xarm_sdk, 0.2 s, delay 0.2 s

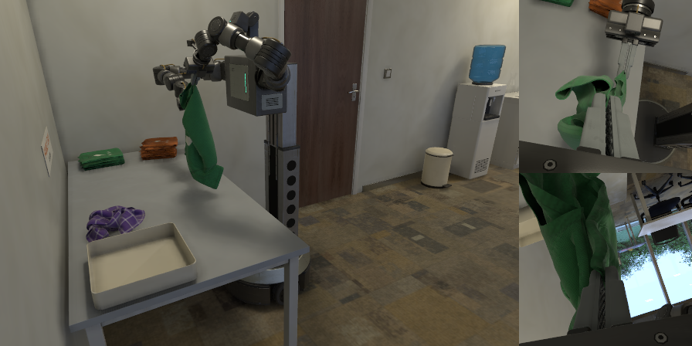R 389 52 1138, 0 90 -43, -99 5 10, 3. L 425 182 1298, 5 -71 -70, -100 -2 -5, 3. Base. Camera 893 1627 1454, -44 -82 -36, -88 48 -2
right.set_servo_cartesian([389.5, 52.0, 1137.6, 166.5, 63.6, -104.8])
right.set_gripper_position(20)
left.set_servo_cartesian([424.7, 182.1, 1298.5, -176.3, -45.1, -91.5])
left.set_gripper_position(24)
base.move(0.0, 0.0, 0.0)

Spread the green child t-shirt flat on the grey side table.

right.set_servo_cartesian([396.9, 1.0, 1186.7, 174.8, 56.2, -95.9])
right.set_gripper_position(0)
left.set_servo_cartesian([424.3, 182.0, 1298.8, -176.3, -45.1, -91.4])
left.set_gripper_position(0)
